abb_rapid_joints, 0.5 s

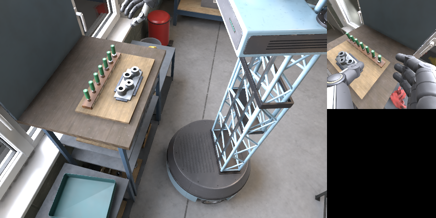R joints 72 65 9 114 91 43 -88, 493 -402 1102, 74 26 -62, 32 -95 -1, 84, tips 0 -61 176, 30 46 178, 0 46 178, -30 46 178. Torso joints 915. Base. Camera 402 678 1771, -5 -58 -81, -100 6 2
MoveAbsJ [72.5,64.8,9.0,114.1,91.1,43.3,-87.6], vmax, fine, tool0;
g_MoveTo 83.6;
Set_thumb [0.0,-60.9,176.0];
Set_index [30.3,46.0,178.0];
Set_middle [0.0,46.0,178.0];
Set_ring [-30.3,46.0,178.0];
Set_torso [915.5];
Set_base [0.0,0.0,0.0];

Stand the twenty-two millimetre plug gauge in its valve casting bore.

MoveAbsJ [60.3,67.8,9.3,105.7,76.3,43.2,-78.7], vmax, fine, tool0;
g_MoveTo 48.9;
Set_thumb [0.0,-40.8,176.0];
Set_index [30.3,30.7,178.1];
Set_middle [0.0,30.7,178.1];
Set_ring [-30.3,30.7,178.1];
